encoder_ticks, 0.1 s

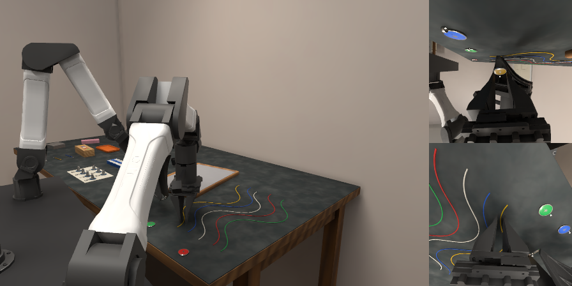R joints 46 57 58 64 91 1, 374 24 12, 3 1 -100, -70 71 -1, 12. L joints 14 9 144 -15 40 -32, 356 105 56, 23 -85 -48, 94 33 -12, 24. Camera -28 -618 394, 60 77 -23, 79 -61 1
2571,2693,2708,2772,3079,2064,12,2213,2150,3686,1872,2507,1684,24

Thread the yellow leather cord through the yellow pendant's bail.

2571,2690,2712,2768,3079,2064,12,2213,2150,3686,1872,2507,1684,22
